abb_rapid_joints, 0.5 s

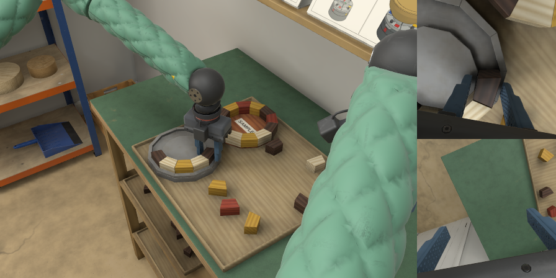R joints 123 47 -108 86 -69 98 -143, 835 -344 337, 0 0 -100, 0 100 0, 110. L joints 114 33 -123 103 -74 68 98, 776 123 48, 0 0 -100, 60 -80 0, 42. Torso joints 596. Camera 451 -649 823, 29 70 -66, 91 -42 -4
T_ROB_R: MoveAbsJ [123.0,46.9,-108.2,86.3,-68.8,97.6,-142.7], vmax, fine, tool0;
T_ROB_R: g_MoveTo 110.0;
T_ROB_L: MoveAbsJ [114.5,33.4,-122.9,103.3,-73.9,67.8,98.1], vmax, fine, tool0;
T_ROB_L: g_MoveTo 41.7;
Set_torso [595.8];

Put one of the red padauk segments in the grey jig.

T_ROB_R: MoveAbsJ [122.9,46.9,-108.2,86.3,-68.8,97.6,-142.8], vmax, fine, tool0;
T_ROB_L: MoveAbsJ [115.8,32.1,-121.0,103.2,-72.0,69.9,92.3], vmax, fine, tool0;
Set_torso [596.7];
